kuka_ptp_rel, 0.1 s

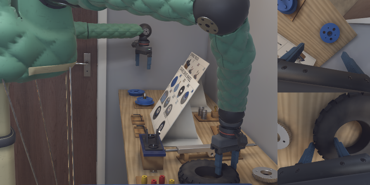R joints 78 81 -122 112 67 -50 -44, 499 -562 39, 0 0 -100, -99 11 0, 56. L joints 53 48 -53 75 65 -91 19, 885 490 185, 0 0 -100, 0 100 0, 110. Torso joints 921. Base. Camera -413 -1347 591, 55 80 -25, 83 -56 3

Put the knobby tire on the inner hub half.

R: PTP_REL {A1 0.63, A2 0.97, A3 0.67, A4 0.99, A5 0.39, A6 -1.29, A7 -0.51}
R: GRIP(45.6)
L: PTP_REL {A1 -0.48, A2 -0.17, A3 0.18, A4 -0.65, A5 -0.32, A6 0.47, A7 1.46}
